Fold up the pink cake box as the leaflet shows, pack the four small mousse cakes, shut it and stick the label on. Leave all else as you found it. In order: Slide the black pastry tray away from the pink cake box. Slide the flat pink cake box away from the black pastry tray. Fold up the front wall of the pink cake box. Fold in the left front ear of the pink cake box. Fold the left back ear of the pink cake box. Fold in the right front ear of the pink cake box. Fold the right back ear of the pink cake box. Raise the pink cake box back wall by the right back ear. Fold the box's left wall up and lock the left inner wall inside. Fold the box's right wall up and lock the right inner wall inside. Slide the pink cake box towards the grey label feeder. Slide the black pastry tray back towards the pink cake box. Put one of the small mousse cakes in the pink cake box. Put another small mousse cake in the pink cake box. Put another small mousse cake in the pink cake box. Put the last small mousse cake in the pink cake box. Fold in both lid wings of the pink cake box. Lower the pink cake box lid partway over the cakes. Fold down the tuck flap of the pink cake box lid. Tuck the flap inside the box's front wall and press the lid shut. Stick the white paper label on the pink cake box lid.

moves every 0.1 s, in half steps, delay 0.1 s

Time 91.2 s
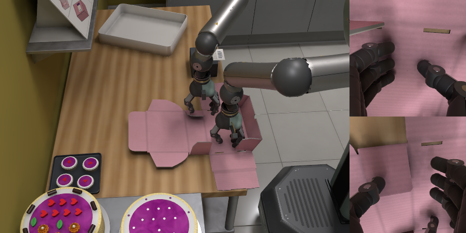C546 R520780526505600500600495506060t500461645i523537646m500538647r477537647e562674573 L539789492501600500400501494028t500522644i523475646m500475646r477476646e567670442

R512466545
R514462545
R520462544
R515470531
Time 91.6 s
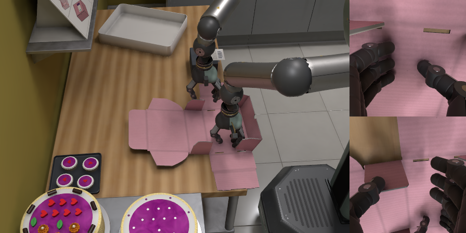C546 R523772536505600500600495506060t500460645i523537646m500538647r477537647e562668585 L539789492501600500400501494028t500522644i523475646m500475646r477476646e567670442

R506488512
hold
R498502499
hold
